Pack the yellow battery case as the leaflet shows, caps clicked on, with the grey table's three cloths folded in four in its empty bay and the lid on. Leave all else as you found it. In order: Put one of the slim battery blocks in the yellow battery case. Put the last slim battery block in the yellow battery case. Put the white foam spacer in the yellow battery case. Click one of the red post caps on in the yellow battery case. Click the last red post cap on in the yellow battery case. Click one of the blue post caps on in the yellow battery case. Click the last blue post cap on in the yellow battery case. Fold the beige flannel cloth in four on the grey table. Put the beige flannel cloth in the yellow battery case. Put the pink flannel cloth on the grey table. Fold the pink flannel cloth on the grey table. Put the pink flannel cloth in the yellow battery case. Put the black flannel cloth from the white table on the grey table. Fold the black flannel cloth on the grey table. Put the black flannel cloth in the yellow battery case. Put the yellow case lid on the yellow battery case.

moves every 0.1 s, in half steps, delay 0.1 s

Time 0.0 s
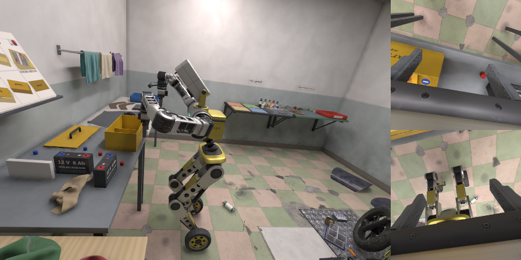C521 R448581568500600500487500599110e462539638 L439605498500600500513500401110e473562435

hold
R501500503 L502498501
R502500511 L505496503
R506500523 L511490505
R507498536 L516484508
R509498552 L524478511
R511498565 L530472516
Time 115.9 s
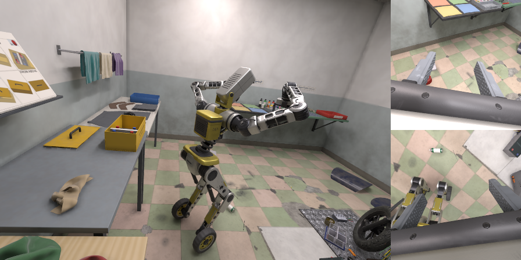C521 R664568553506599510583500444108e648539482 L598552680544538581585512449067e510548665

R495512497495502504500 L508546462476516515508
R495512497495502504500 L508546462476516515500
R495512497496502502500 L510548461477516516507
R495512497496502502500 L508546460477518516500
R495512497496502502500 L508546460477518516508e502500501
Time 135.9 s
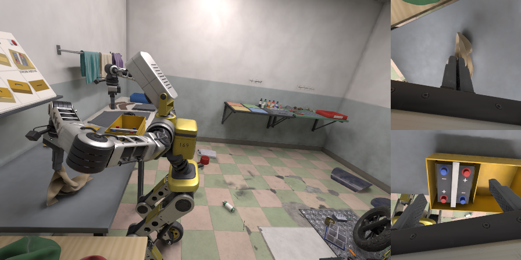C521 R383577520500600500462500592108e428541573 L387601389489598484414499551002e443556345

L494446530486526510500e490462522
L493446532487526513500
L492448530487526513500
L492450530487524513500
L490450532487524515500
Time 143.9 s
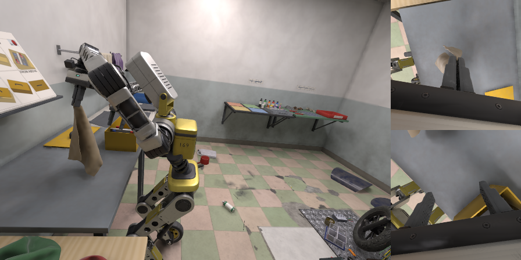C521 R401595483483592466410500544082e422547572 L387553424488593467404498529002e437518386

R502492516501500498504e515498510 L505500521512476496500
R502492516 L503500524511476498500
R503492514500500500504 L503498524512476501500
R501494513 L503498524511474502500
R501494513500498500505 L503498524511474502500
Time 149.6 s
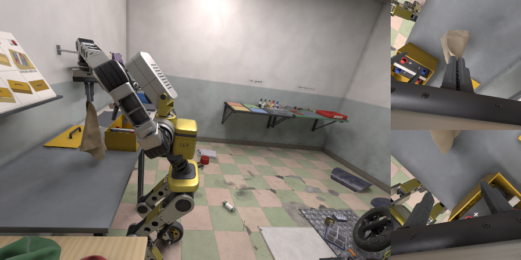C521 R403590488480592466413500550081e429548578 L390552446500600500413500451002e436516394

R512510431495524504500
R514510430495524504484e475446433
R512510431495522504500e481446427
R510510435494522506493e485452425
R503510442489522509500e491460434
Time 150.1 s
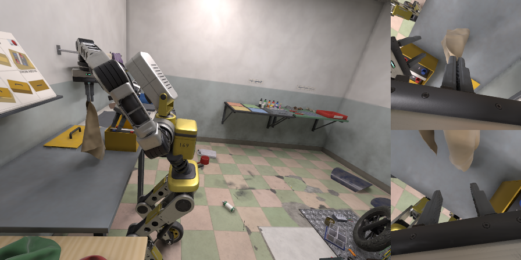C521 R406593469470590468426499568042e422534560 L390552446500600500413500451002e436516394

R495512451486518514497e496466445
R489514459483514518500e501472452
R483514464481514521500e503478456
R481514468482514524500
R482514469483512522496
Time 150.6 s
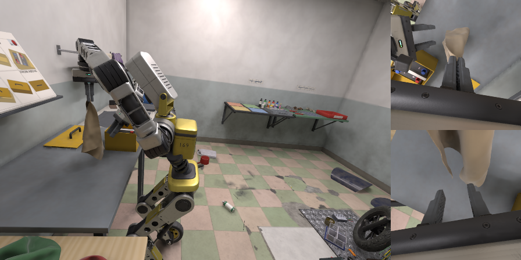C521 R404596457450578462438499579039e421525544 L390552446500600500413500451002e436515394

R487512472483510518500
R490510479486508514500
R493506486491506511500
R494502491496502507500
R498500496498500503500
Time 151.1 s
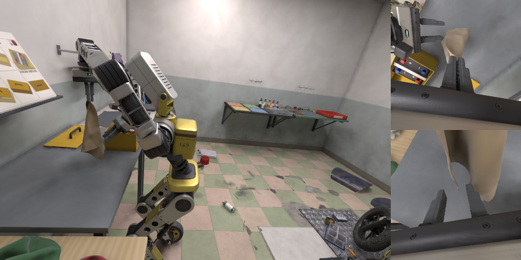C521 R401599451437565458445500583035e418524532 L390552446500600500413500451002e436515394

hold
hold
hold
hold
hold
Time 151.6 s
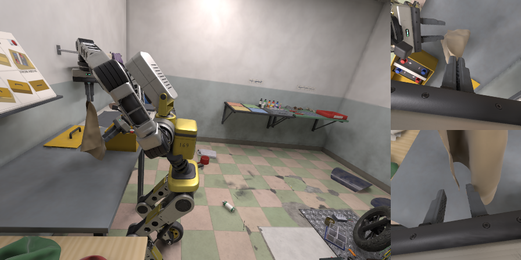C521 R401599450436564458445500583035e418524531 L390552446500600500413500451002e436515394

hold
hold
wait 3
R498502499
R497504498500502500497
R492508497
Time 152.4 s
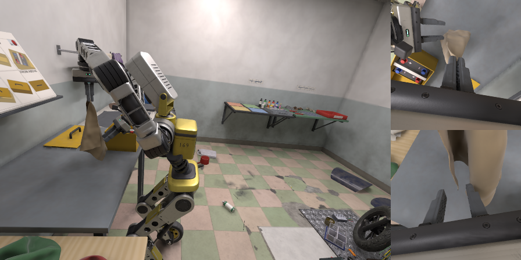C521 R400599450436564458445500583035e417524531 L390552446500600500413500451002e436515394

R489512495
R487516491
R486520488500498500497
R483520489
R482520491
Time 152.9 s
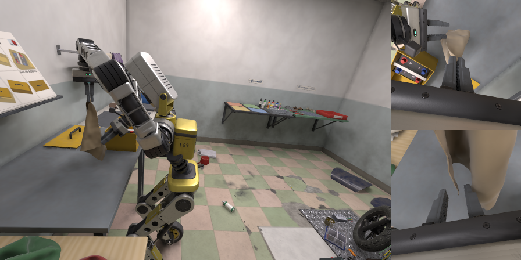C521 R397603448436564458445500583029e414526528 L390552446500600500413500451002e436515394

R487518491
R490514493
R493508496e499500490
R497504498e502498494
R498502499
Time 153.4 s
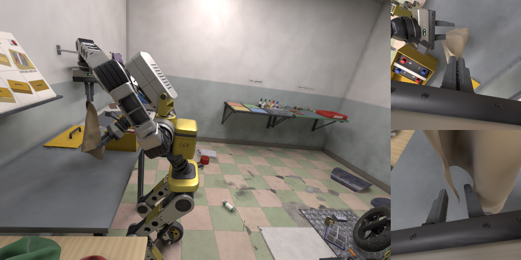C521 R394607446436564458445500583029e411529525 L390552446500600500413500451002e436515394

hold
hold
R500500500500500500485
hold
hold
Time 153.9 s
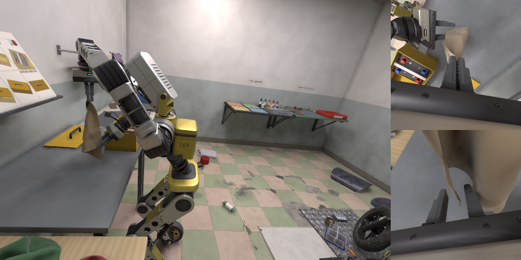C521 R394607446436564458445500583017e411529525 L390552446500600500413500451002e436515394

hold
R500500500500500500486
hold
hold
hold
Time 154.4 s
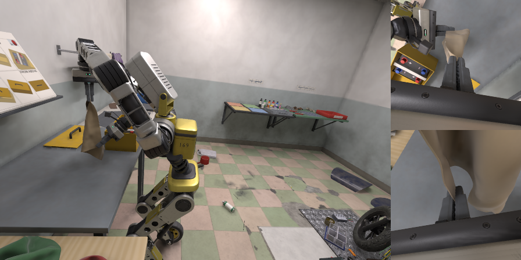C521 R393608446436564458445500583002e411529525 L390552446500600500413500451002e436515394

hold
hold
hold
hold
hold
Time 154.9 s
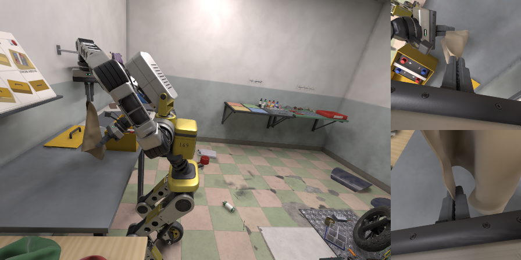C521 R393608446436564458445500583002e411529525 L390552446500600500413500451002e436515394

hold
hold
hold
hold
R500496500501500498500 L495502497
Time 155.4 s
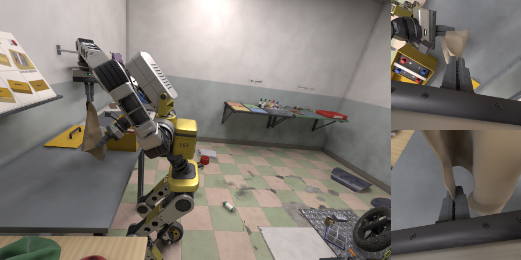C521 R394607446436564458445500583002e411529525 L390552446500600500413500451002e436515394

R500490500502500497500 L487504494
R500482500504498493500 L475508488500502500500
R499476502506496492500 L465512481500504500500
R499472502507494490500 L458514477500504500500
R500468500509492489500 L453516476500504500500
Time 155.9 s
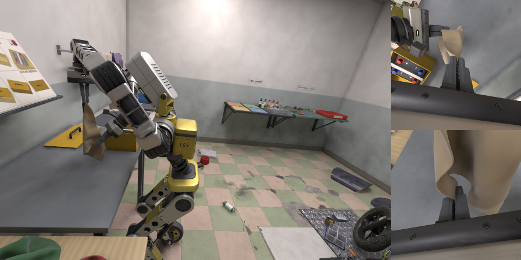C521 R394605446439568459444500583002e414527528 L386553444500600500412500452002e433517394

R500466500511492488500 L452516475499504502500
R499466502509494487500 L453516473499504502500
R498468503509494487500 L457516474
R497468505511492488500 L463518473500504500500
R496470509511488488500 L475522469
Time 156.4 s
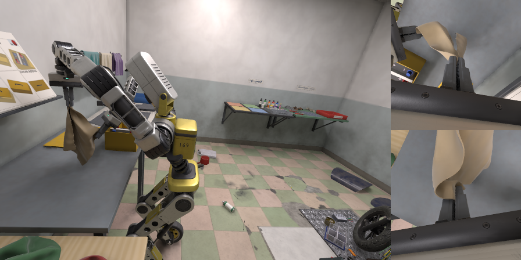C521 R393595447451578462438500579002e418524534 L372558436500600500410500456002e427522394

R496472514513486487500 L486524464500502500500
R493474517514486486500 L496524463500502500500
R492476519514484486500 L502526461500502500500
R493476522516484487500 L505528460500502500500
R493476522516484487500e495508504 L505528460500502500500
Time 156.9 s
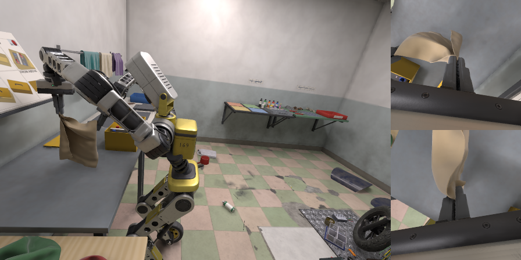C521 R392587451467588467429500570002e416528540 L368565426500600500409500458002e426525386

R493476522516482487500e494506501 L508526460500502500500e516506465
R494476520516482487500 L511526462500502500500e518504466
R494482516515484488500 L518522466500502500500
R495486511514486490500 L526520469500502500500
R498492506514486490500 L537516474500502500500
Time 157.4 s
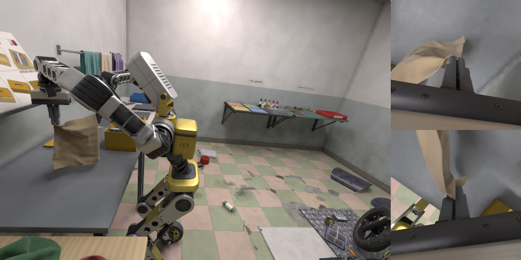C521 R390580456483596476418500558002e413530540 L371572416500600500408500460002e430527376

R499498502514486493500 L545514480500502500500
R500500500514486493500 L549514480
R500500500514486493500 L552512480498502499500
R498500499514486493500 L552510480
R498500499514486493500 L551512481501502498500
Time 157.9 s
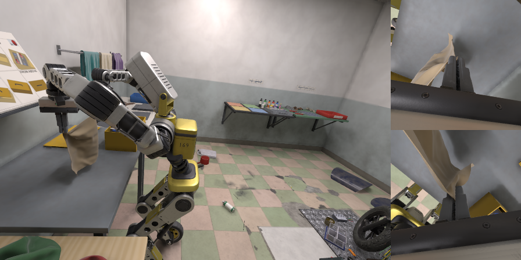C521 R390579457493599488411500546002e411531533 L383576410499600500408499462002e440529365

R501500498513488495500 L547512484501502498500
R501500498511490495500 L542510485e520526467
R499500502507492497500 L529506488
R499500502504496498500 L516504491498502499500
R498498503503498499500 L509502494
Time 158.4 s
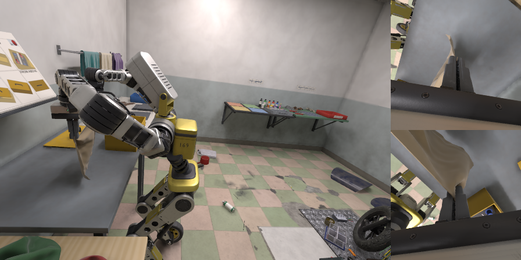C521 R390579457500600499407500536002e409532526 L395579405500600501407500463002e447534356

hold
R499500502
hold
hold
hold
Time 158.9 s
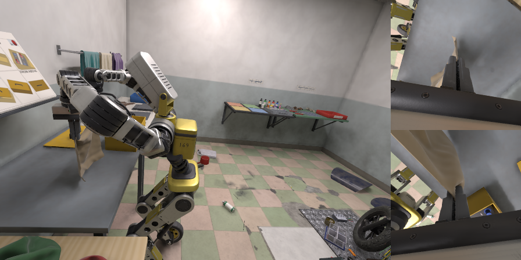C521 R390579456500600500406500535002e409532525 L396579405500600500407500464002e448535355

hold
hold
hold
hold
hold
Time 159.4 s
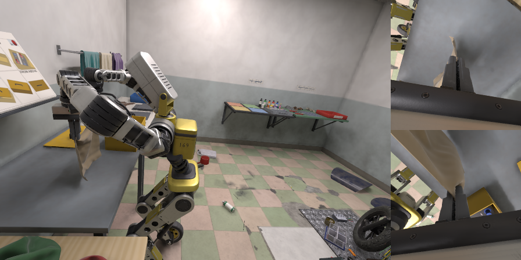C521 R390579456500600500406500535002e409532525 L396579405500600500407500464002e448535355

hold
hold
hold
hold
hold
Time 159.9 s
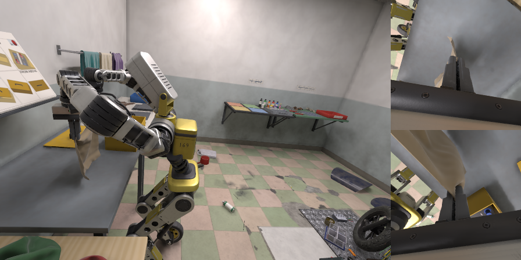C521 R390579456500600500406500535002e409532525 L396579405500600500407500464002e448535355

hold
hold
hold
hold
hold
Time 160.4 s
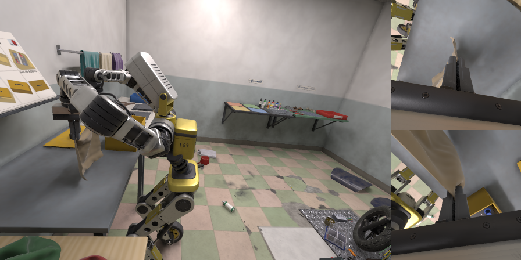C521 R390579456500600500406500535002e409532525 L396579405500600500407500464002e448535355

hold
hold
hold
hold
hold
